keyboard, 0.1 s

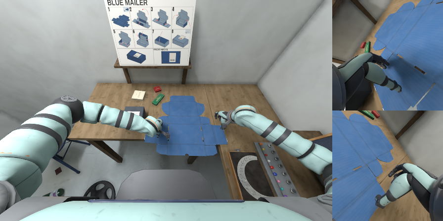R 303 592 345, 2 99 -11, -16 11 98, 39, tips 13 3 100, 13 73 97, 5 36 63. L -41 630 318, -2 100 -10, -18 -10 -98, 61, tips 13 -2 106, 18 -76 105, 4 -75 105. Base. Head 0 52. Camera 660, 0 81 59, 100 0 0

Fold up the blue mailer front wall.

R> a3 r13 w17 i1 q3 x9 L> d17 r2 s7 i1 e1 x11 thumb 0 -2 0
